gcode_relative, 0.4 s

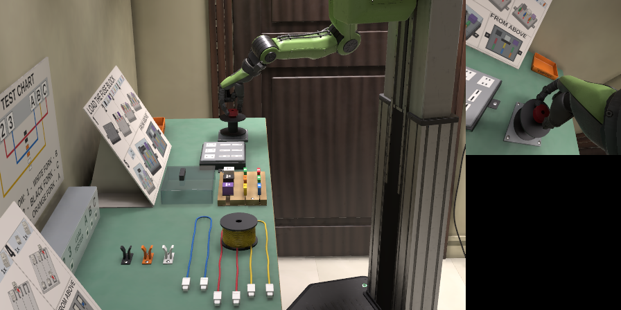R 352 -316 894, -1 0 -100, 87 -49 0, 7, tips -2 30 125, 32 60 125, 6 44 70, -11 41 62. Base. Camera 792 1608 1527, -21 -91 -37, -97 23 -2

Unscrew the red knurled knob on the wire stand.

G91 G1 X0.0 Y0.0 Z0.0 A0.0 B0.0 C0.0 S19.6
M100 (thumb) 9.2 -11.2 -0.3
M100 (index) -7.6 10.7 0.4
